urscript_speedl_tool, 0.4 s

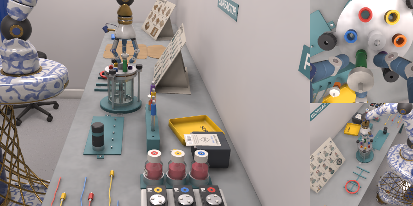R -111 440 1420, -1 100 -1, 80 1 61, 40, tips 0 -28 147, 24 14 146, -25 14 146. Base. Camera 668, 1 41 91, 100 -3 0

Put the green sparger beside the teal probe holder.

speedl(in_tool([0.000, 0.000, 0.014, 0.00, 0.00, 0.00]), a=5)
rq_move(185)
set_thumb([0.000, 0.004, 0.000])
set_index([-0.002, -0.001, 0.000])
set_middle([0.003, -0.001, 0.000])
set_base([0.000, 0.000, 0.000])
